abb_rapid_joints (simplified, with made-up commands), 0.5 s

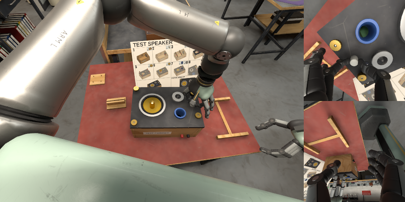R joints 112 92 -119 113 -73 30 -73, 363 -371 963, -6 57 -82, -99 -11 -1, 70, tips 0 -45 145, 23 44 147, 0 43 147, -23 43 147. L joints 107 -6 -110 89 -69 17 71, 464 -96 966, 0 1 -100, 40 92 1, 15, tips 0 16 143, 23 -78 145, 0 -16 146, -23 -78 145. Torso joints 760. Base. Camera 122 13 1472, 52 12 -85, 23 -97 0
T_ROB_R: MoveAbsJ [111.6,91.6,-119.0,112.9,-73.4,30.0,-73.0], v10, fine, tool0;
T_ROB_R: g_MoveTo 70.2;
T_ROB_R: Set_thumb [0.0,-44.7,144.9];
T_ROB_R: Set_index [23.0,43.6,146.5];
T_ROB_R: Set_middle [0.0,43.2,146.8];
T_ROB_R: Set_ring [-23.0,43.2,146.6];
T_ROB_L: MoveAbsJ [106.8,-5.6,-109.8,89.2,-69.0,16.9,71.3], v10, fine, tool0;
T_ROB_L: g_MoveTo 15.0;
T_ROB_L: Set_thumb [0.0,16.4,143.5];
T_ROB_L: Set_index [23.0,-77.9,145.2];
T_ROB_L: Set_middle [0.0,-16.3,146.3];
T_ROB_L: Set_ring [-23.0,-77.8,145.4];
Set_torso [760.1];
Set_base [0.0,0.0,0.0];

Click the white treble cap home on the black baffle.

T_ROB_R: g_MoveTo 70.9;
T_ROB_R: Set_thumb [0.0,-44.6,145.4];
T_ROB_R: Set_index [23.0,43.2,146.5];
T_ROB_R: Set_middle [0.0,43.3,146.8];
T_ROB_R: Set_ring [-23.0,43.7,146.6];
T_ROB_L: MoveAbsJ [106.7,-5.7,-109.9,89.2,-68.9,16.9,71.4], v10, fine, tool0;
T_ROB_L: g_MoveTo 23.7;
T_ROB_L: Set_thumb [0.0,21.3,143.5];
T_ROB_L: Set_index [23.0,-79.9,144.2];
T_ROB_L: Set_middle [0.0,-22.7,146.2];
T_ROB_L: Set_ring [-23.0,-79.8,144.4];
Set_base [0.0,-0.1,0.0];
